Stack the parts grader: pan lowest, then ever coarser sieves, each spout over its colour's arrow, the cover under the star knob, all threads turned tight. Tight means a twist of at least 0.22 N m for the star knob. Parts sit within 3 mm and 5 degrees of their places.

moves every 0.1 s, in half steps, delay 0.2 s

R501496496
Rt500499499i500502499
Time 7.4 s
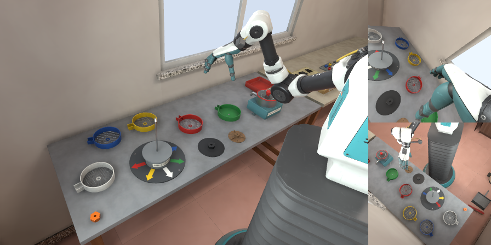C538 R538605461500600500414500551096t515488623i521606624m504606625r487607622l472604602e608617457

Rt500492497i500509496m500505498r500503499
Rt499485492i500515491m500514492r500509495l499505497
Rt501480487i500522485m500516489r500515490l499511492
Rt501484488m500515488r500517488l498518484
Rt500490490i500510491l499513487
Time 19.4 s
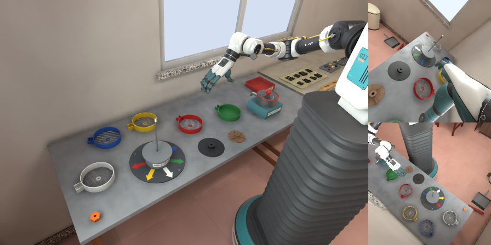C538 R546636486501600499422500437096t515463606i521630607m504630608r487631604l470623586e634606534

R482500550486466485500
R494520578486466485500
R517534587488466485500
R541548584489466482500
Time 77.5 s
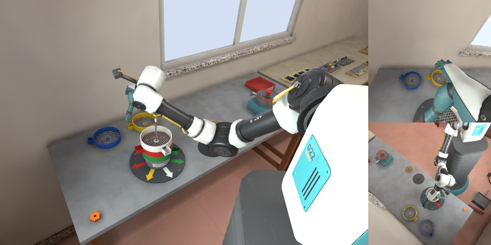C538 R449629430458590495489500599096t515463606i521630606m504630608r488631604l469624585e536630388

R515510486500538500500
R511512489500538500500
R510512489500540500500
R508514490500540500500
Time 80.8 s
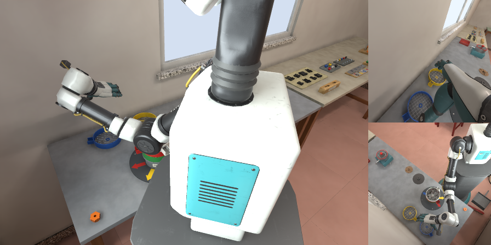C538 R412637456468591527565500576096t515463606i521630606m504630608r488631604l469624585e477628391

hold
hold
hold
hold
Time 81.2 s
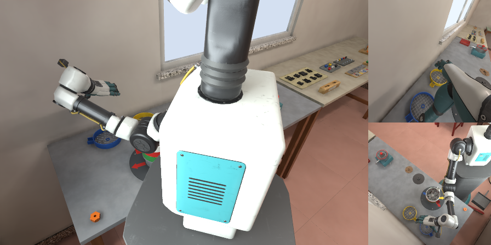C538 R410637458468591528565500576096t515463606i521630606m504630608r488631604l469624585e474628393

hold
hold
hold
hold
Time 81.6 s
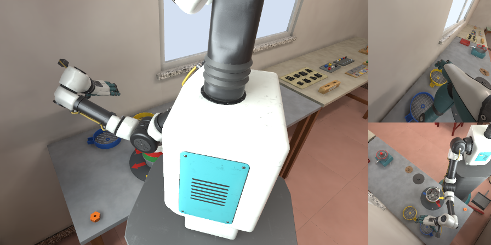C538 R410637458468591528565500576096t515463606i521630606m504630608r488631604l469624585e473628393

hold
hold
R501524498
R501552496
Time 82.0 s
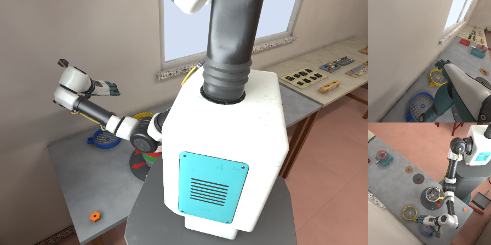C538 R410637458468591528565500576096t515463606i521630606m504630608r488631604l469624585e473628393

R503576495
R503584495
R503592495
R503596495
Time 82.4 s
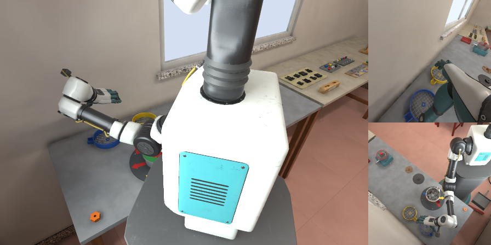C538 R410648457468591528565500576096t515463606i521630606m504630608r488631604l469624585e476630391

R503592495
R503588495500498500500
R503578495
R503560497
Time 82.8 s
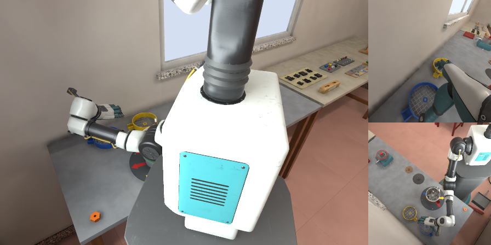C538 R410670457468591527565500576096t515463606i521630606m504630608r488631604l469624585e481634389

R501534498
hold
hold
hold
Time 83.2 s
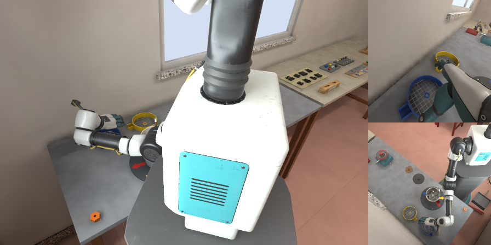C538 R410679457468591527565500576096t515463606i521630606m504630608r488631604l469624585e481635388

R501496498
R501502498
R501526498
R499552498500502500500
R499556496
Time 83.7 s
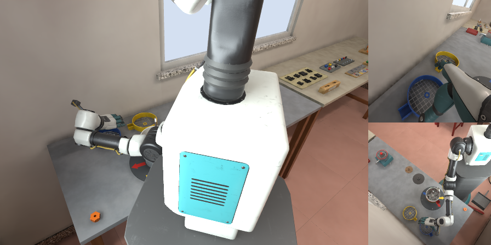C538 R410679457468591527565500576096t515463606i521630606m504630608r488631604l469624585e481635388

R499542496
R501522498
hold
hold
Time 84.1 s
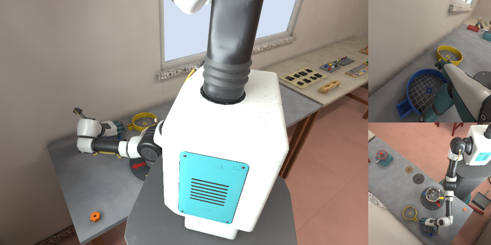C538 R410691457468591527566500576096t515463606i521630606m504630608r488631604l469624585e479633388

hold
hold
Rt500505505i500495505m500495504r500495505l502495506
hold
Rm500495504l502495505
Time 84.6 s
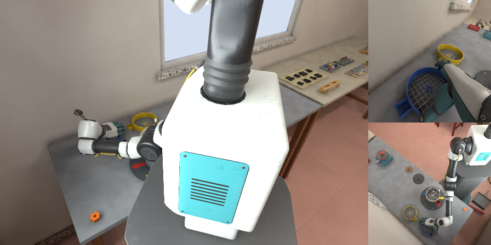C538 R410691457468591528566500576096t515464607i521629607m504630609r488630605l470623586e479633388

Rt500503503i500494505m500495504r500495504l501495505
Rt500503502i500494504m500496504r500495504l501496504
Rt500503503i500494505m500496504r500495504l500496503
Rt500503502i500500499m500495504r500495504l500495504
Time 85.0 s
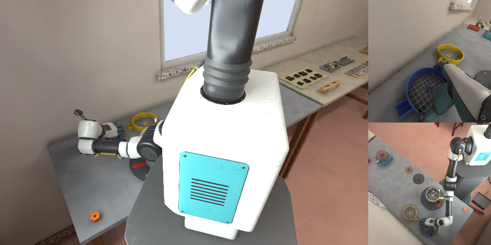C538 R410691457468591528566500576096t515469612i521623614m504623615r488623611l472616593e479633388

Rt500503502i500502499m500494504r500495504l500495504
Rt500503502m500494504r500494504l500496504
Rt500502501i500499500m500499500r500496502l500500501
Rt500504502i500496502m500498500l500501499
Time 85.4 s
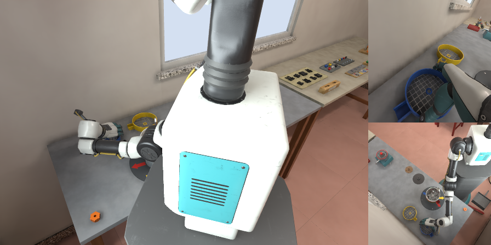C538 R410691457468591528566500576096t515473615i521623613m504618619r488617616l472611598e479633388

Rt500509504i500493503m500496500r500498501
Rt499512505i500493503m500494501r500497501
Ri500494503
Rt499513505i500492504m500492503r500496501l500498502
hold
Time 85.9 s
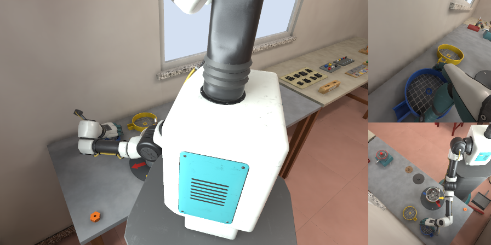C538 R410691457468591528565500576096t516476616i521619615m504618618r488615617l472612597e479633388

Rt499511504
hold
hold
R501460498
R501426498500498500500
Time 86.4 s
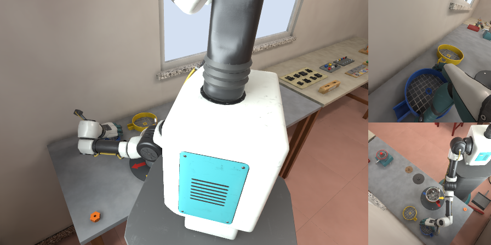C538 R410691457468591528566500576096t516478617i521619616m504618619r488615617l472609599e479633388

R501422496501486502500
R506450490500472500500t497509503i499492504m501491503
R507466486500462500500
R506470484500460500500
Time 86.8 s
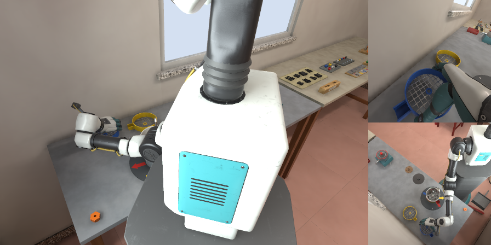C538 R410681456467591527563500578096t516478617i521619616m503618619r487615617l472609599e482635388

R505474480500460500500
R505474480500458500500t497508503m501491502r501495502
R505474480501460502500
R507474480501460502500
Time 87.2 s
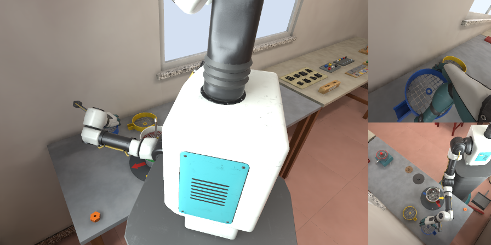C538 R411675453461591515537500593096t516478617i521619616m503618619r487615617l472609599e494641387

R507476480500460500500
R507474480502458499500
R505474480500458500500
R507474480500460500500
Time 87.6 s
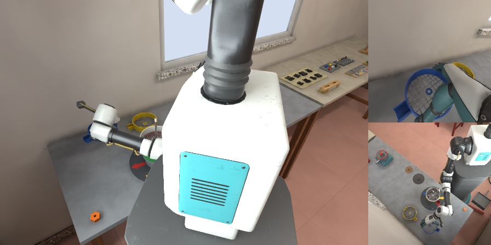C538 R412671449458591504509500600096t515477617i521619616m504618619r488615617l472609599e503643389

R505474480500460500500
R504474478500460500500t498507502r501494502
R506474478500460500500
R506472478500460500500
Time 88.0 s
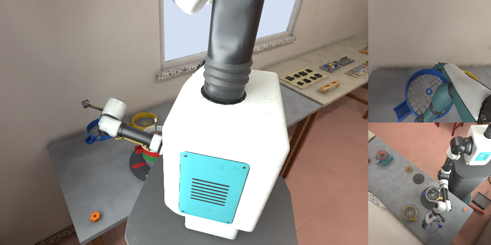C538 R413667445458591493484500599096t515477617i521619616m504618619r488615617l472609599e509643392

R506472478500460500500
R504470478500458500500
R506472478500460500500
R506472478500460500500
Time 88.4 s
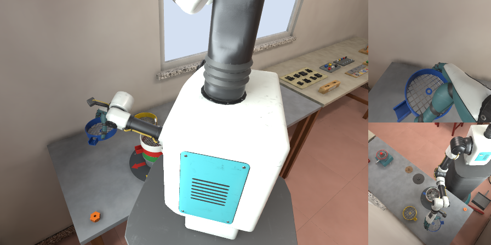C538 R414661440463591481454500589096t516478617i521619616m504618619r488615617l472609599e517641401

R506472478500460500500
R506470478500460500500i499492503m502491502r501493503
R506468476498460501500
R508468475498458501500
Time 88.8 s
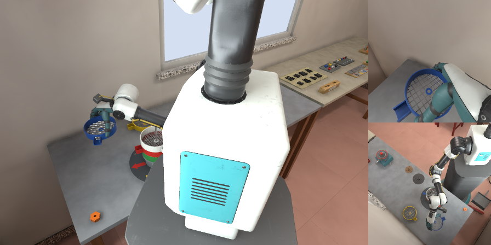C538 R416656435470591471431500572096t516478617i521619616m504618619r488615617l472609599e523636411

R508468475500458500500m501491502r501492503
R508466477500460500500
R508466477500460500500
R508464477500460500500
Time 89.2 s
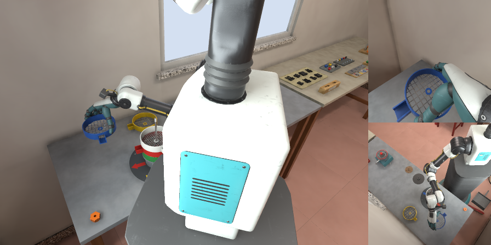C538 R418651431478591464415500552096t516478617i521619616m504618619r488615617l472609599e525631420

R510464475500460500500
R510462475500460500500
R512464476500460500500
R512462476500458500500
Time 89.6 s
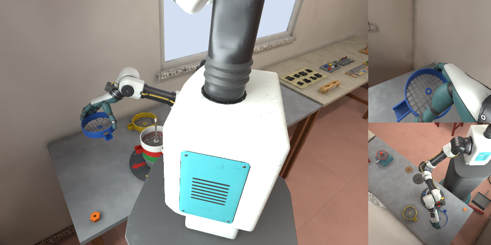C538 R420645426489591460404500526096t516478617i521619616m504618619r488614618l472609599e526623429

R513460478498458501500
R515458477498460499500
R517458479499460498500
R520456480500460500500t496507502r501491503
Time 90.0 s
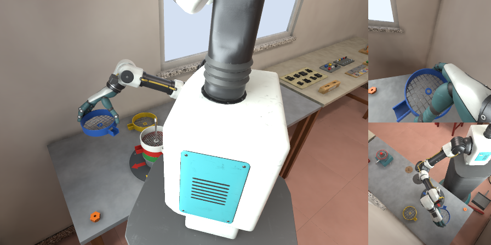C538 R423637421502591458400500494096t516478617i521619616m504618619r488614618l472609599e523614436

R523454484500460500500
R525454487500460500500
R529454494500460500500
R533456499500460500500
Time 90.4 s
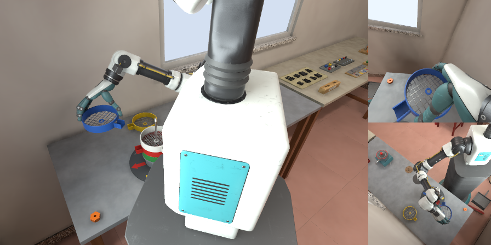C538 R428629418514591460406500467096t516478617i521619616m504618619r488614618l472609599e519609440

R537462513500460500500
R540472525499458498500
R541490537499458498500
R539506537500460500500
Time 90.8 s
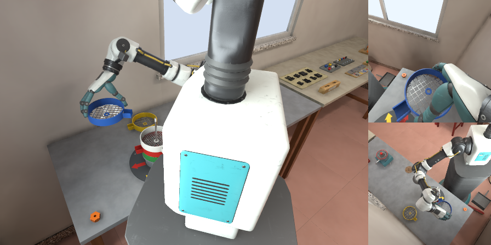C538 R434622419523591465417500445096t516478617i521619616m504618619r488614618l472609599e517605442

R541518522500462500500
R540520502500464500500
R527512491499476498500
R511502493
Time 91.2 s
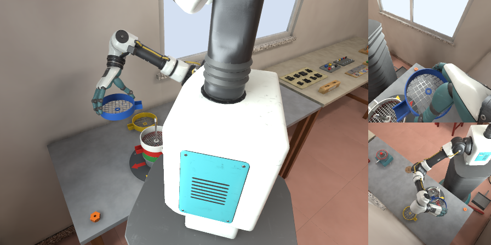C538 R443623426532591473436499424096t516478617i521619616m504618619r488614618l472609599e515603443

hold
hold
hold
hold
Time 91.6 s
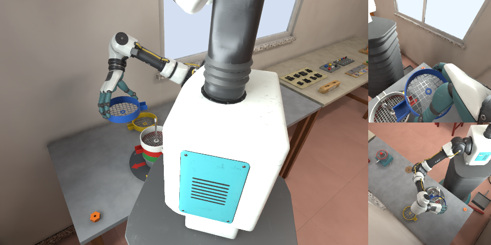C538 R446625426535590476444500417096t516478617i521619616m504618619r488614618l472609599e514605442

B499499501
B495497505
B489493510
B482490516
B476486521
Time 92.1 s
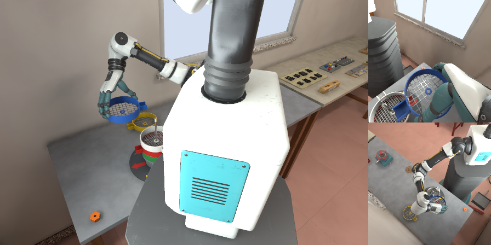C538 R446625426535590476444500417096t516478617i521619616m504618619r488614618l472609599e514605443

B472483525
B468480529
Rt495507502i499491504m502490503r502491503 B465478532
B461476535
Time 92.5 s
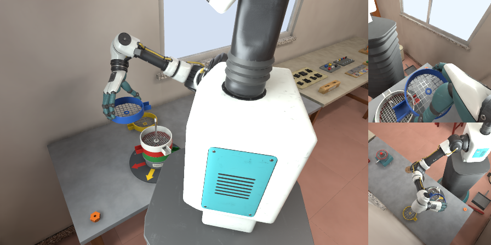C538 R451625425537590478449500414096t516478617i521619616m504618619r488614618l472609599e519604446

B460475537
B458474538
B458473539
B459474538
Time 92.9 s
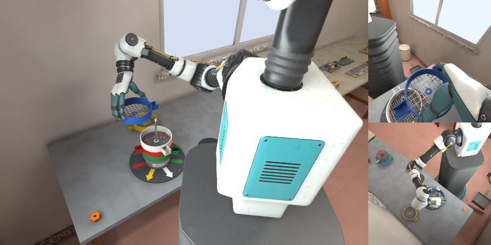C538 R460625424539590482460500409096t516478617i521619616m504618620r488614618l472609599e525605454

B460475537
B462476534
B466478532
B470481528
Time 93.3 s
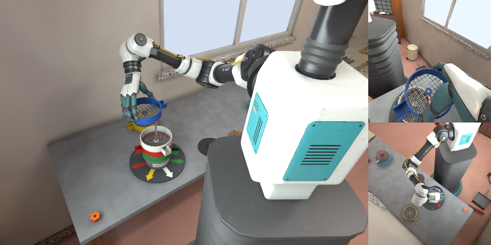C538 R469625425541590487470500405096t516478617i521619616m504618620r488614618l472609599e530605461

B474484524
Rt497506502m501490502r501491503 B479488518
B485491514
B491495509
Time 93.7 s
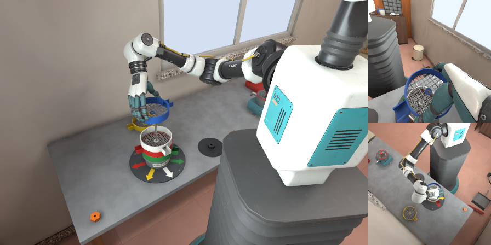C538 R475624426541590490477500403096t516478617i521619616m504618620r488614618l472609599e532605465

hold
hold
hold
hold
